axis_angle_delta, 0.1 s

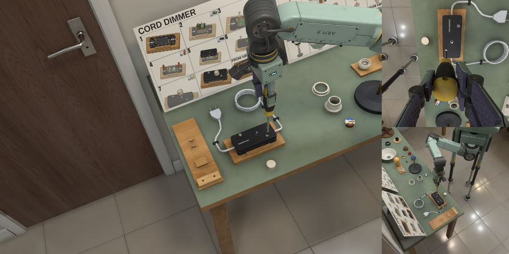R 599 -224 242, -6 -4 -100, 68 -73 -1, 31. Base. Camera 437 365 966, 35 -48 -80, -91 -40 -15

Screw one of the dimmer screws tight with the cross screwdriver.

position: -0.2 0.1 0.0; rotation: 0.00 0.00 1.00 29.5; gripper: 0.0
